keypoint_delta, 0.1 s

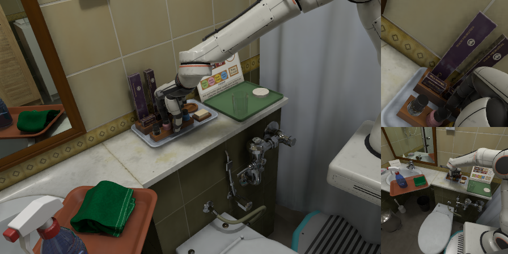R -127 545 853, -4 100 5, -60 -6 80, 17, tips 22 40 176, 22 93 178, 10 64 90, -14 60 80, -31 59 73. Base. Camera 577, -6 55 83, 99 12 0

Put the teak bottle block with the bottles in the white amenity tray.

R503500500487500512506501488t502521494i503479494m500500500r500500500l501500501 B500500500
